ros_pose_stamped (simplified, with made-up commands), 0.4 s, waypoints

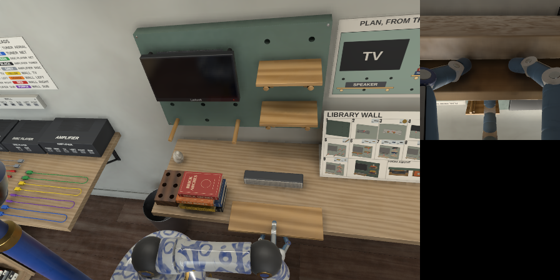R 338 -341 19, 100 3 0, -2 87 50, 55, tips 0 -36 147, 31 18 146, -31 17 147. Base. Camera -218 -404 1186, 63 27 -73, 20 -96 -18
pose: {position: {x: 0.3376, y: -0.3405, z: 0.0186}, orientation: {x: 0.174, y: 0.686, z: 0.192, w: 0.680}}
gripper: {position: 0.0553}
thumb: {thumb_x: 0.0000, thumb_y: -0.0358, thumb_z: 0.1467}
index: {index_x: 0.0311, index_y: 0.0179, index_z: 0.1463}
middle: {middle_x: -0.0307, middle_y: 0.0175, middle_z: 0.1468}
base: {forward: 0.0000, left: 0.0000, turn_left: 0.000}

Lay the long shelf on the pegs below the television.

pose: {position: {x: 0.3407, y: -0.3404, z: 0.0194}, orientation: {x: 0.175, y: 0.686, z: 0.191, w: 0.680}}
gripper: {position: 0.0448}
thumb: {thumb_x: 0.0000, thumb_y: -0.0268, thumb_z: 0.1467}
index: {index_x: 0.0231, index_y: 0.0129, index_z: 0.1463}
middle: {middle_x: -0.0237, middle_y: 0.0135, middle_z: 0.1488}
